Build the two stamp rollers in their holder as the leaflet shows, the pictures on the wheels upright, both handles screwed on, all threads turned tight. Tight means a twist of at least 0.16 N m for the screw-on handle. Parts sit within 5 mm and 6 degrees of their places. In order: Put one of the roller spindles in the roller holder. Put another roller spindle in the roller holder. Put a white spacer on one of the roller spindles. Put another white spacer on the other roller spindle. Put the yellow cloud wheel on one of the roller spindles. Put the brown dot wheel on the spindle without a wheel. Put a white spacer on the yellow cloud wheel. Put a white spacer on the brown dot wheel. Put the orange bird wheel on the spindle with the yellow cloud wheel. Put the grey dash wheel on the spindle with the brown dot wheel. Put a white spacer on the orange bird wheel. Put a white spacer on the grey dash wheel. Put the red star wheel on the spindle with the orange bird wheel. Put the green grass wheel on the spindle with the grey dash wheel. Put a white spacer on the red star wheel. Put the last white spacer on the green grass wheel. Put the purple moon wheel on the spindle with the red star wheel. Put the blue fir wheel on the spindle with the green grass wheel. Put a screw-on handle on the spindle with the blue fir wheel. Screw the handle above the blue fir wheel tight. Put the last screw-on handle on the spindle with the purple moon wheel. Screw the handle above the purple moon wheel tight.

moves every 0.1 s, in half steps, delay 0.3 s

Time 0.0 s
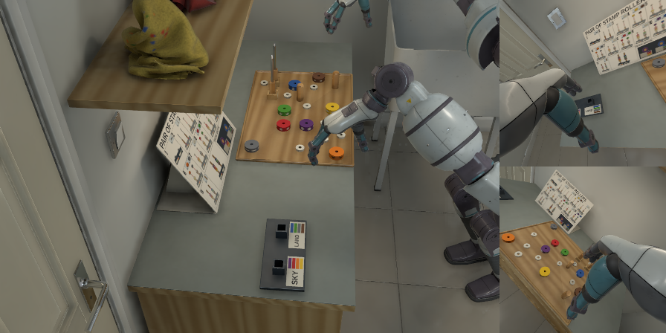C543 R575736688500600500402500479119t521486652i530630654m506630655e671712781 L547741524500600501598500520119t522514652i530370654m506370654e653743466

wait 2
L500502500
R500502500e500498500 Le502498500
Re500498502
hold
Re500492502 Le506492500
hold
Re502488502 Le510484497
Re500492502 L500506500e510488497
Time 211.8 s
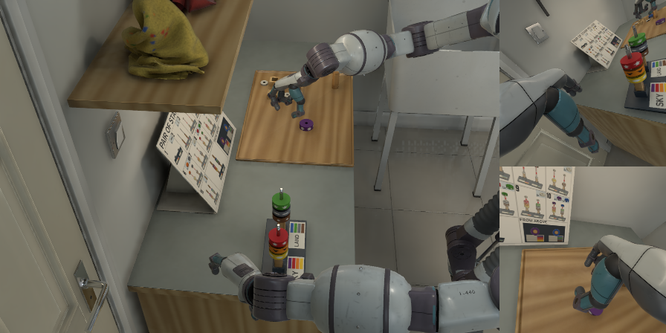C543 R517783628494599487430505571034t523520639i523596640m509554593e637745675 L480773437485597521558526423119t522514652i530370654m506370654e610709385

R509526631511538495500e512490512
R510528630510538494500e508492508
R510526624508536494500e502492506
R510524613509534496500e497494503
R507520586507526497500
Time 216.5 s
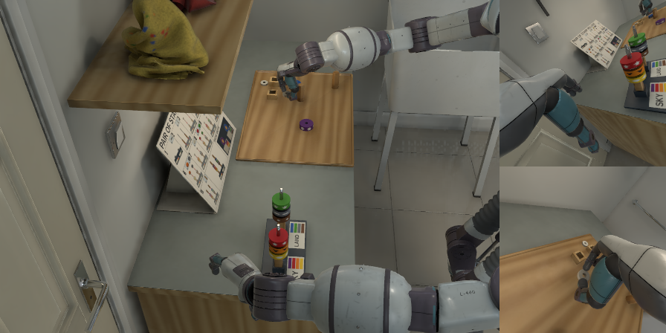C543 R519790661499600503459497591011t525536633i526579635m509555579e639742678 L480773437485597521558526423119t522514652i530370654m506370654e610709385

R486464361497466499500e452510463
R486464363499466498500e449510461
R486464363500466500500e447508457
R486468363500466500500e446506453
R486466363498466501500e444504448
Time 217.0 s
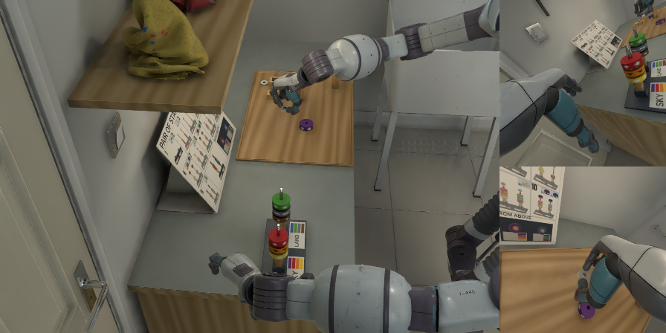C543 R516781626498600502434497575011t525536633i526579635m509555579e629745670 L480773437485597521558526423119t522514652i530370654m506370654e610709385

R486466363497466499500e443502446
R486466363497466499500e441502442
R487464365498466501500e442498438
R487464365498466501500e443496435
R487464365498466501500e441492431
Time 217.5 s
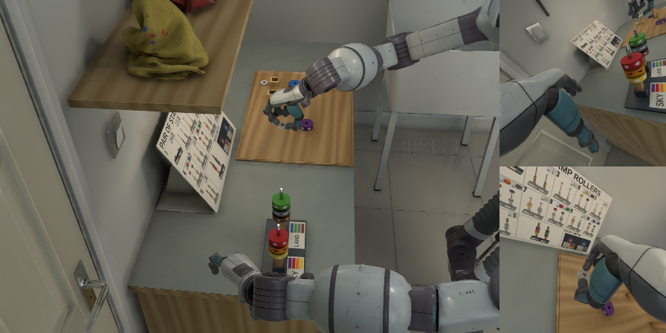C543 R513772591498600502415497552011t525536633i526579635m509555579e614746658 L480773437485597521558526423119t522514652i530370654m506370654e610709385

R486468363499466498500e440490428
R486466363500466500500e441486425
R486466363498464501500e444484423
R486470363498464501500e450482421
R486474363498464501500e453482418
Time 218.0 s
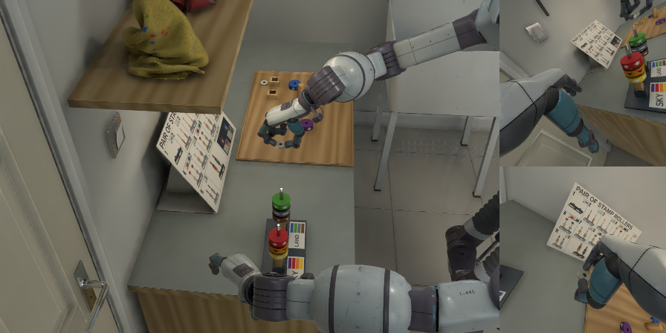C543 R509764556498600501403498524011t525536633i526579635m509555579e599745640 L480773437485597521558526423119t522514652i530370654m506370654e610709385

R486478361498464501500e455478417
R488488360498464501500e460480415
R486490361498466501500e463480411
R486494363496468502500e469480409
R487502369496470502500e474482411
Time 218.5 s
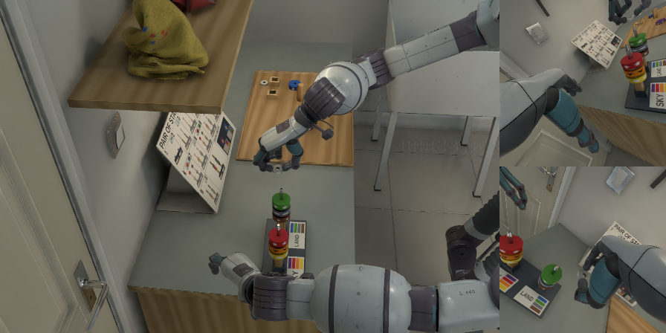C543 R506756521498600501400498493011t525536633i526579635m509555579e585739619 L480773437485597521558526423119t522514652i530370654m506370654e610709385

R489504390498474501500
R492506423498482501500
R494504459496490502500
R496504486
hold
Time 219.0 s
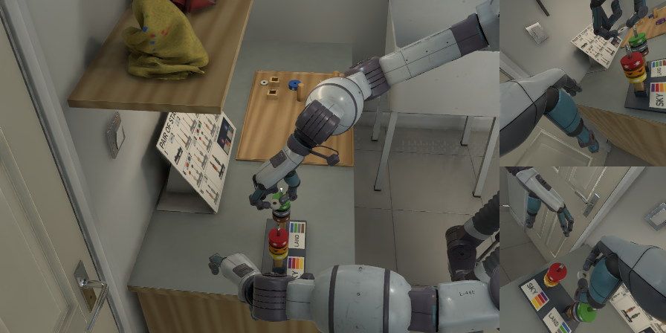C543 R503755487498600500406498466011t525536633i526579635m509555579e577733596 L480773437485597521558526423119t522514652i530370654m506370654e610709385

hold
Ri501493497
hold
hold
hold
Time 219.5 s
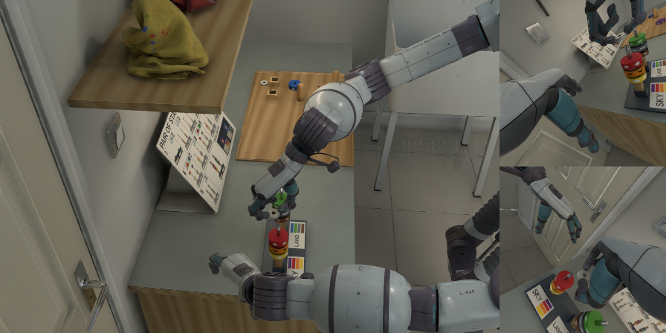C543 R502756482497600499408497462011t525536633i526579635m509555579e577733592 L480773437485597521558526423119t522514652i530370654m506370654e610709385

hold
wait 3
R506504484
R514508470
R517512467e497496482
R511514478e494488496
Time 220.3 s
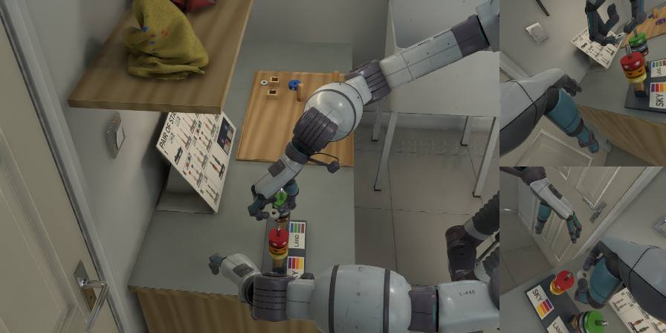C543 R502756482497600499408497462011t525536633i526579635m509555579e577733593 L480773437485597521558526423119t522514652i530370654m506370654e610709385

R504514490e492484506
R501518497e495488509
R499530503e501502508
R501542502e509514505
R501544502e510518504
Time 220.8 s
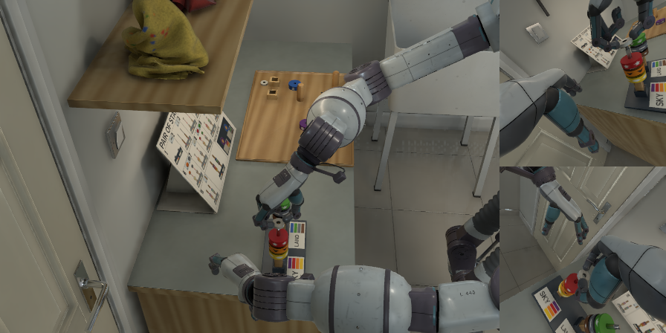C543 R505759476497600499408497462011t525536633i526579635m509555579e576732590 L480773437485597521558526423119t522514652i530370654m506370654e610709385

R500532500
R500516500
hold
hold
Rt500504499i501495497
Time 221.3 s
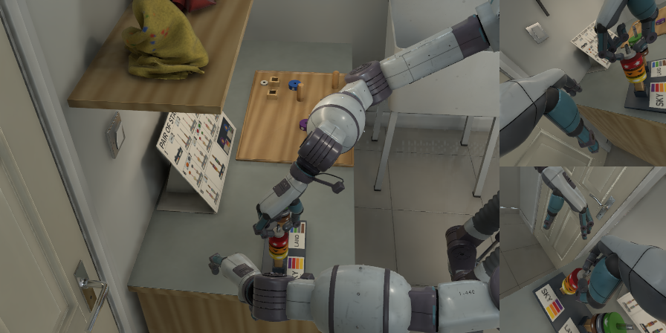C543 R505767476497600499408497462011t525536633i526579635m509555579e577734591 L480773437485597521558526423119t522514652i530370654m506370654e610709385

Rt500501500i500498499
Rt500499500i500501500
hold
Rt500499500i500501500
Rt500499500i500501500
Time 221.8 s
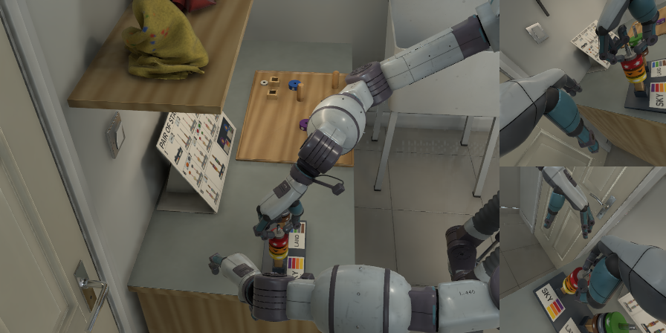C543 R505768476497600499408497462011t525535633i526579635m509555579e578734591 L480773437485597521558526423119t522514652i530370654m506370654e610709385

Rt500496501i499503500
Rt500496500i499504500
Rt500498500i500504500m500499506
Ri500503500m500498509
Rm500498509
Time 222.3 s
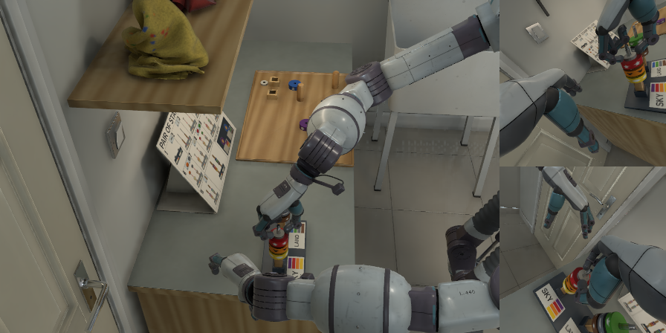C543 R505768476497600499408497462016t525532634i526582635m509555579e578734591 L480773437485597521558526423119t522514652i530370654m506370654e610709385

Rm500500507
R500494500m500501505
R500474500
R500450506500502500500
R500434537500508500500m500500501
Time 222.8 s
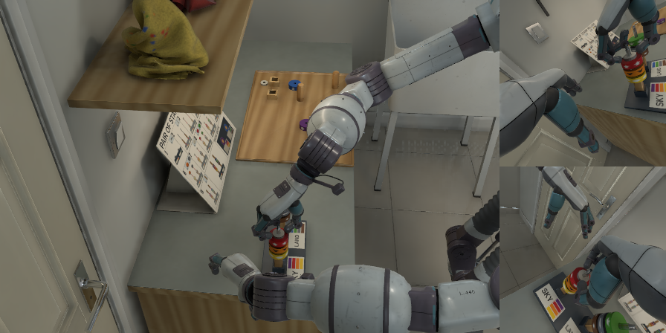C543 R505768476497600499408497462018t524531633i526585635m509554590e578734591 L480773437485597521558526423119t522514652i530370654m506370654e610709385

R498434574500518500500e491480551
R498454609500526500500e501492575
R497480629501530497500e513506588
R497500640501530497500e523514592
R497506640501530497500e527514593
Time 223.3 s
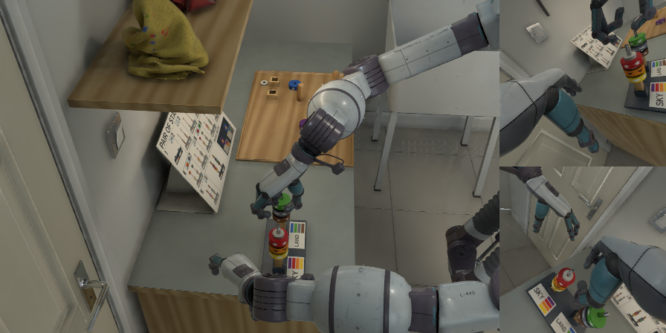C543 R505755485497600498405496470018t525531633i526585635m509554593e576731596 L480773437485597521558526423119t522514652i530370654m506370654e610709385

R496510638502532499500e531514587
R496516636502536499500e534514581
R498522637502538499500e536514576
R496522638502536499500e540512575
R496526636501534497500e542512571
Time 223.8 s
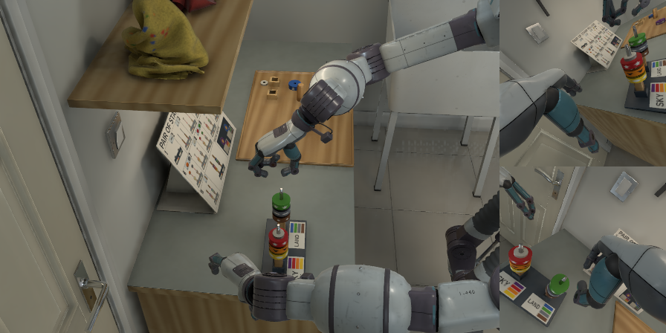C543 R504755520497600499400497496018t525531633i526585635m509554593e581734619 L480773437485597521558526423119t522514652i530370654m506370654e610709385

R498530635501534497500e544510569
R498532635502534499500e544510569
R498532635502534499500e545508566
R495528634502534499500e545504561
R497530633502534499500e545502557
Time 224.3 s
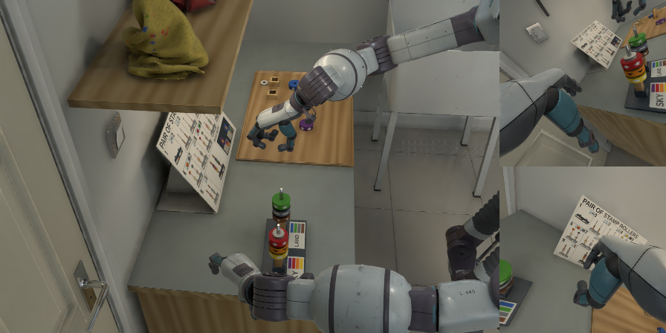C543 R503761554497600499404498527018t525531633i526585635m509554593e592737638 L480773437485597521558526423119t522514652i530370654m506370654e610709385

R497530633502534499500e546502553
R499532633502532499500e545502551
R497528633502532499500e541498548
R497532633502532499500e540498544
R497530633502534499500e538496540
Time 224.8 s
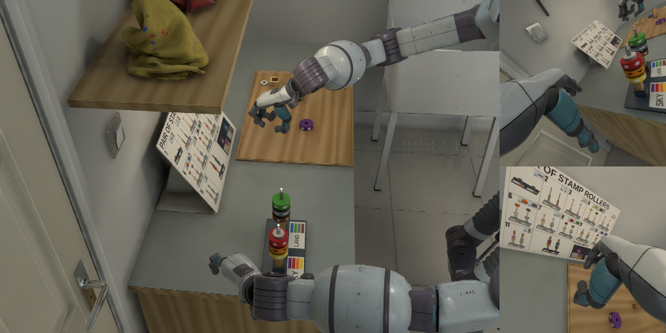C543 R502769588498600500416498554018t525531633i526585635m509554593e604739654 L480773437485597521558526423119t522514652i530370654m506370654e610709385

R497528633503534501500e535494537
R497528633503534501500e533494532
R497530633502532499500e529494529
R495528634500532500500e526492526
R496532632500534500500e522494521
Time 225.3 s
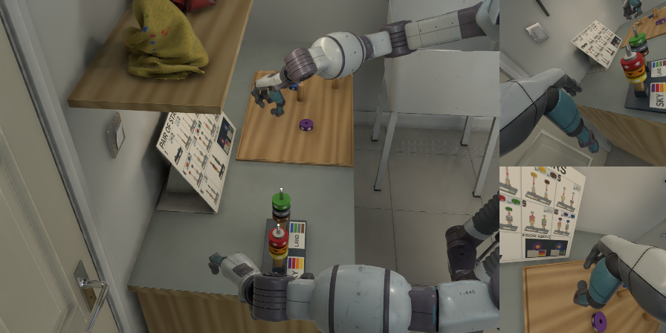C543 R502776623498600502435498576018t525531633i526585635m509554593e614738665 L480773437485597521558526423119t522514652i530370654m506370654e610709385

R497530633503534501500e516494517
R496526632503532501500e511492515
R497528633503532501500e506492510
R497528633501534502500e500490506
R497528633503534501500e492490501
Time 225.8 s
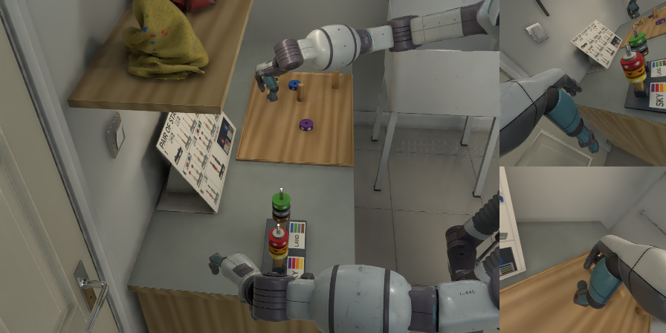C543 R501784657499600502460498591018t525531633i526585635m509554593e620736671 L480773437485597521558526423119t522514652i530370654m506370654e610709385

R496528632503532501500e486490497
R496528625502530499500e480490493
R496524616503528501500e474488489
R497516588503522501500e476490490
R497510555503514501500e484492492
